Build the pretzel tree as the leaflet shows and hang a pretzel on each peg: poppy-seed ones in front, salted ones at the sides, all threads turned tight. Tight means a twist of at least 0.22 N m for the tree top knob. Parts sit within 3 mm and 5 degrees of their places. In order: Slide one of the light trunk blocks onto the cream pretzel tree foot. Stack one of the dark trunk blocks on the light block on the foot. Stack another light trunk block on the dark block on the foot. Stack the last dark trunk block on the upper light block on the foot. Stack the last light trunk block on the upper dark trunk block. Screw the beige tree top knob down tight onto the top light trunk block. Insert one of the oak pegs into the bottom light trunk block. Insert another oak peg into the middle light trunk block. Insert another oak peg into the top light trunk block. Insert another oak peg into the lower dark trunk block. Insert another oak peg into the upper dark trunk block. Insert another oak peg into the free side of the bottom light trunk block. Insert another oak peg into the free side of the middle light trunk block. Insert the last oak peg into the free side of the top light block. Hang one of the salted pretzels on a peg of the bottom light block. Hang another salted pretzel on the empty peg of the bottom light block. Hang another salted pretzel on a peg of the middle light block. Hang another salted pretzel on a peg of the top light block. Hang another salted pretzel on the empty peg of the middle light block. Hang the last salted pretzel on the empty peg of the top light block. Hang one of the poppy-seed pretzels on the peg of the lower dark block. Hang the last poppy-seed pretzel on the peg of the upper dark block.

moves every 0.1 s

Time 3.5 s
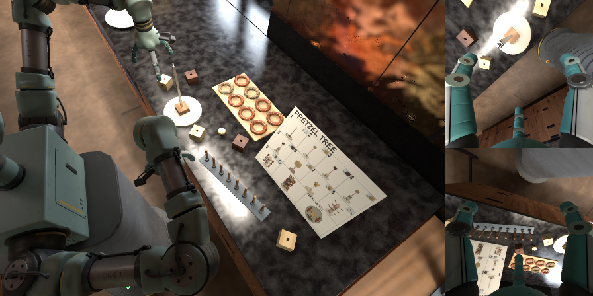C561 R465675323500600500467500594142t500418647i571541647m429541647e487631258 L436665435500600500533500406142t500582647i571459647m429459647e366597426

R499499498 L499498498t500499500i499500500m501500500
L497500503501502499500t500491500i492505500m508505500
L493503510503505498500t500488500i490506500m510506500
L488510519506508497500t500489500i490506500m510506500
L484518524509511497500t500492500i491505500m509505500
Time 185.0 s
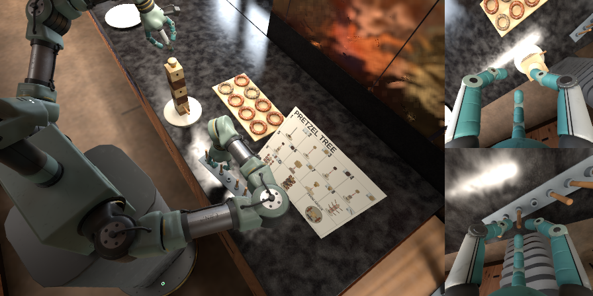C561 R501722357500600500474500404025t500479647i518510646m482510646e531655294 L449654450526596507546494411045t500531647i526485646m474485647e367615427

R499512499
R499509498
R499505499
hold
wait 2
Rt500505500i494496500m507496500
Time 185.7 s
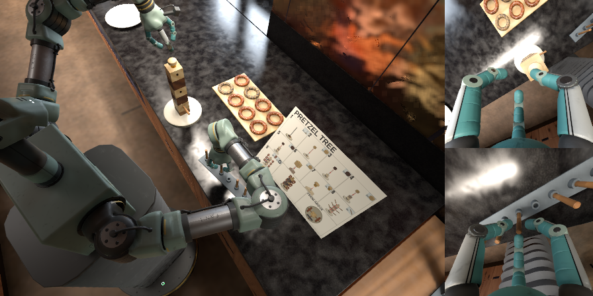C561 R501725357500600500474500404025t500479647i518510646m482510646e531658294 L449654449526596507546494411045t500531647i526485646m474485647e367615427

Ri492495500m508495500
Rt500505500i496498500m504498500
Rt500505500i496498500m504498500
Rt500501499i499499499m502499499
Rt500506497i491495495m510494495
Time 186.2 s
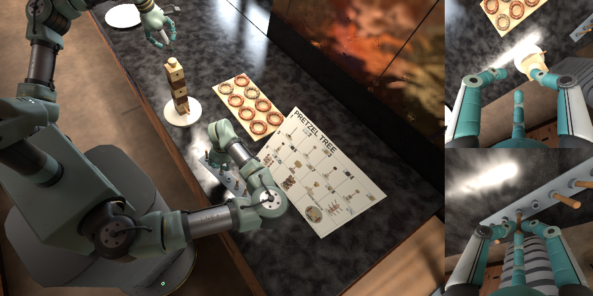C561 R501725357500600500474500404010t500486646i511506646m489506647e531658294 L449654449526596507546494411045t500531647i526485646m474485647e367615427

Rt500502500i499499500m501499500
Rt500507497i493496496m508496496
Rt500514493i483490489m517491489
Rt500518489i478487483m522487483
Rt500516491i480489486m519488486
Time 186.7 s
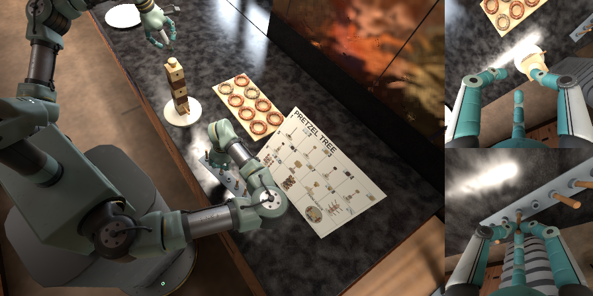C561 R501725357500600500474500404004t500489645i508505645m493505645e531658294 L449654449526596507546494411045t500531647i526485646m474485647e367615427

Rt500514492i482489488m517489488
hold
Ri483490488m516489488
Ri483490489m516490489
Ri484490489
hold
R499498499
R499496499
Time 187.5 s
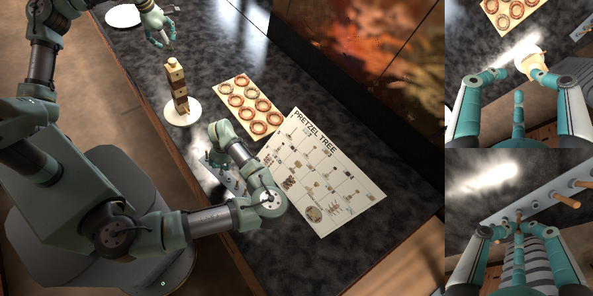C561 R501725357500600500474500404004t500489645i508505645m493505645e531658294 L449654449526596507546494411045t500531647i526485646m474485647e367615427

R499493499
R500489499
R500487499t500513493m515490490
R499484499
R499482499
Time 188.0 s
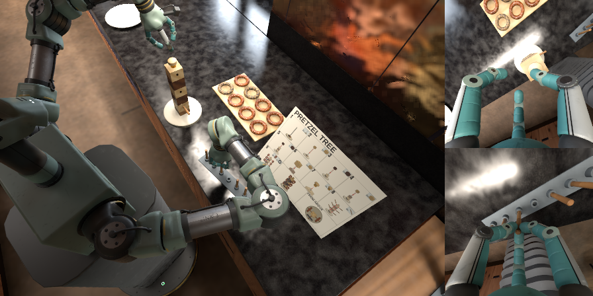C561 R501721357500600500474500404004t500489645i508505645m492505645e531655294 L449654449526596507546494411045t500531647i526485646m474485647e367615427

R499479499
R499479501501500501500
R496478505504500502500i485490490m515490490
R493477510507500504500
R488477518511500507500m514490490
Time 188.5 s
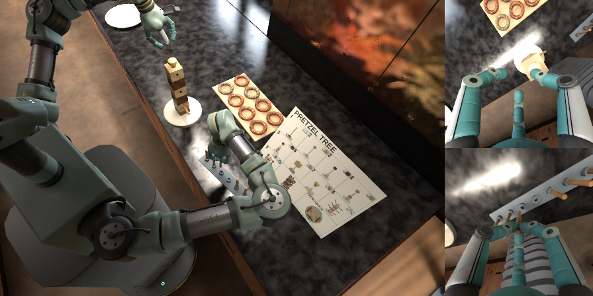C561 R500712359498600504474503404004t500489645i508505645m492505645e531651293 L449654450526596507546494411045t500531647i526485646m474485647e367615427

R485478526515499510500
R480480535521499512500
R477481541525499514500
R473483546527499516500
R472485549528499517500
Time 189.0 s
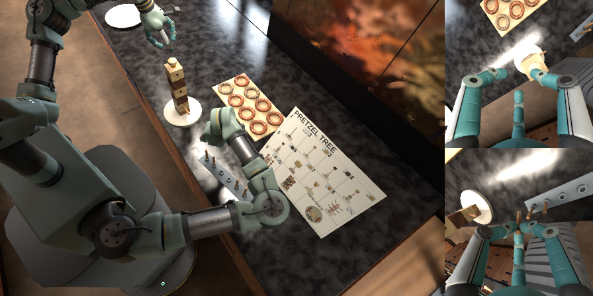C561 R491702376479591535472528408004t500489645i508505645m492505645e532659292 L449654449526596507546494411045t500531647i526485646m474485647e367615427

R471488551529499517500
R471490551530499517500
R471492551529499517500
R471494550528499517500e482553516
R473496545526500515500e480549517
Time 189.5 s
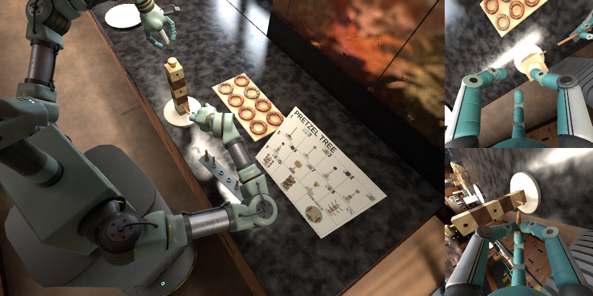C561 R477697401456559568462556426004t500489645i508505645m492505645e527680298 L449654449526596507546494411045t500531647i526485646m474485647e367615427

R477497539523500513500e478545516
R481499530518500510500
R485499522514500508500
R491499512
hold
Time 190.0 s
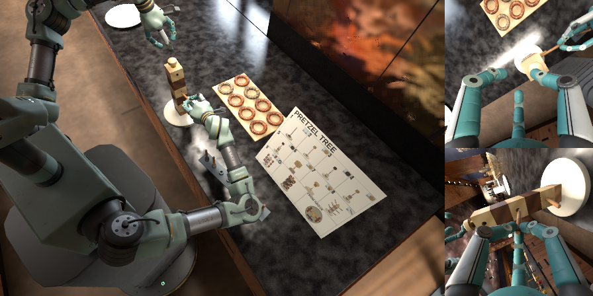C561 R468696415449533580452566442004t500489645i508505645m492505645e519696303 L449654450526596507546494411045t500531647i526485646m474485647e367615427

R499498500
R499499498501500500500
hold
hold
hold
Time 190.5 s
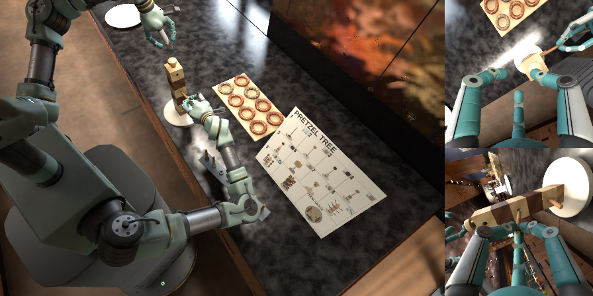C561 R468696415449531580452567443004t500489645i508505645m492505645e518696303 L449654450526596507546494411045t500531647i526485646m474485647e367615427

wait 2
R499499500
R498500501
R496500502501500500500
R495501502501501500500
R495501503i486490490
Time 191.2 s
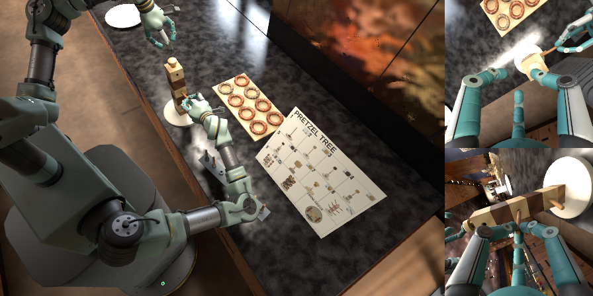C561 R467697417449531581452567444004t500489645i508505645m492505645e518697304 L449654450526596507546494411045t500531647i526485646m474485647e367615427

R496501503501501500500
R496501503
R496502503
R496501504
R496501504
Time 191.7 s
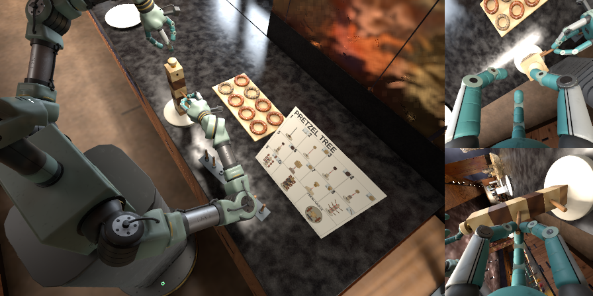C561 R466698419450530581451568445004t500489645i508505645m492505645e516698306 L449654450526596507546494411045t500531647i526485646m474485647e367615427

R496500504
R496501503
R497501503
R497501503
R497500502
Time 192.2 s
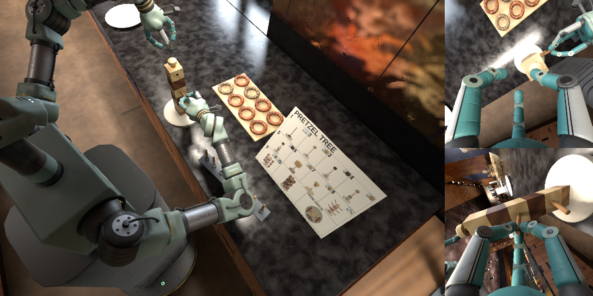C561 R464699421450530581452568445004t500489645i508505645m492505645e515699308 L449654450526596507546494411045t500531647i526485646m474485647e367615427

R497500502
R497500501
R498500501
R498499500
R498499500
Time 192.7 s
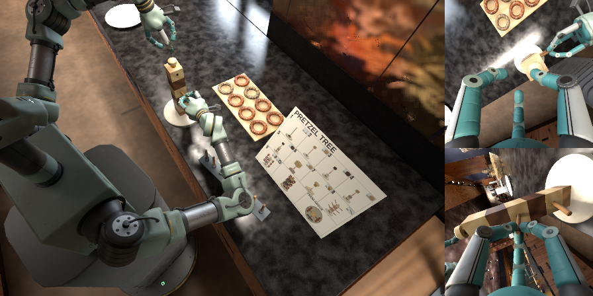C561 R464699422450530581452568445004t500489645i508505645m492505645e514699309 L449654449526596507546494411045t500531647i526485646m474485647e367615427

hold
hold
R499499499
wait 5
Rt500489500i508505499m492505499
Rt500488498
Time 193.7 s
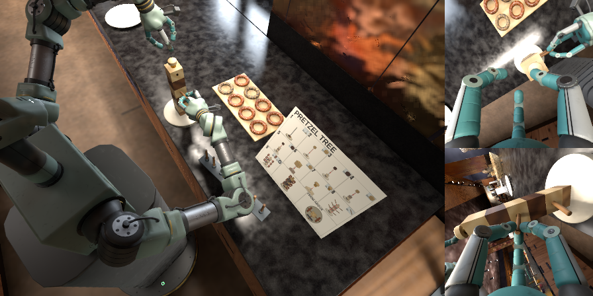C561 R464700422450530581452568445010t500484645i511506644m490506644e514699309 L449654450526596507546494411045t500531647i526485646m474485647e367615427

R499498499t500489497i508505499m492505499
Rt500494501i510506501m490506501
Rt500500502i505503502m495503502
Rt500502503i502501503
Rt500503502i499499502m501499502
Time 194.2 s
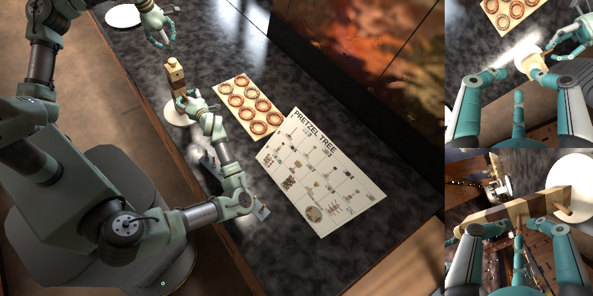C561 R464699422450530581452568445029t500478646i520512646m481511646e514699309 L449654450526596507546494411045t500531647i526485646m474485647e367615427

Rt500502501i498499501
hold
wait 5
R500498497
hold
hold
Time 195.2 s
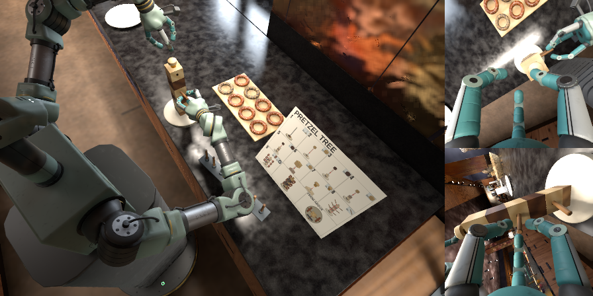C561 R464699422450530581452568445026t500479647i518511646m482510647e514699309 L449654450526596507546494411045t500531647i526485646m474485647e367615427

hold
R501497495
R504496491
R507494486499500500500
R510493481498500499500
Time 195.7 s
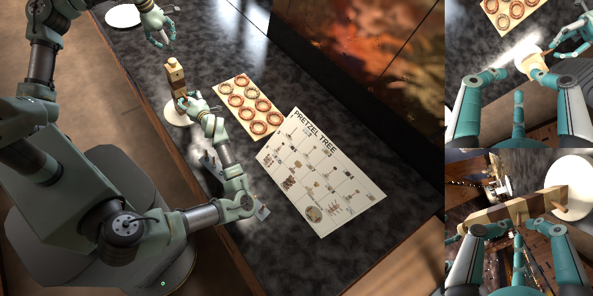C561 R466698419450531581452567444026t500479647i518511646m482510647e515699307 L449654450526596507546494411045t500531647i526485646m474485647e367615427

R513493475495500497500
R515496470492500495500
R517499466487500493500
R518502463482500490500
R518505461477500488500
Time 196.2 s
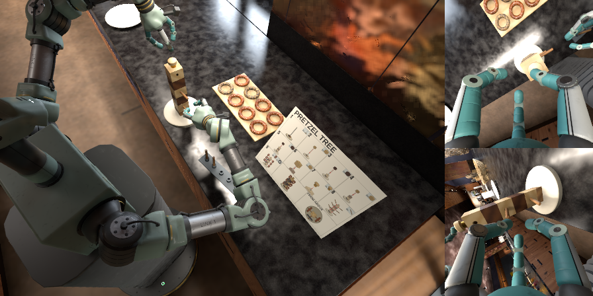C561 R474699405455550574458561433026t500479647i518511646m482510647e523689298 L449654449526596507546494411045t500531647i526485646m474485647e367615427

R519507459474500486500
R519508458473500484500
R519508457472501484500
R519509457472501484500
R519510458472501484500
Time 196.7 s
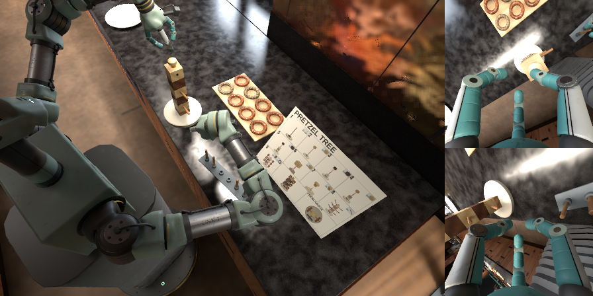C561 R483704385472585545469536412026t500479647i518511646m482510647e530668296 L449654450526596507546494411045t500531647i526485646m474485647e367615427

R518512460472500483500
R517514463472500484500
R515515467475501485500
R512514472479501488500
R509512478484500490500
